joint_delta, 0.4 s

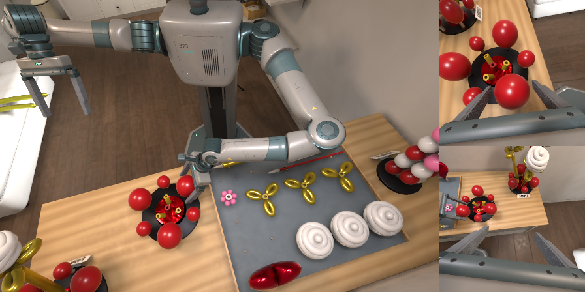R joints 125 78 -88 133 -81 91 -134, 474 -378 396, 49 9 -87, 17 -98 0, 128. L joints 81 32 -97 116 64 -53 25, 569 -12 84, 23 -47 -85, -91 -42 -1, 112. Torso joints 682. Base. Camera 832 218 882, -51 -13 -85, -16 99 -6

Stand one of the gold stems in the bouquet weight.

R499500500500499500500500 L508511503510513496497499 B500500500
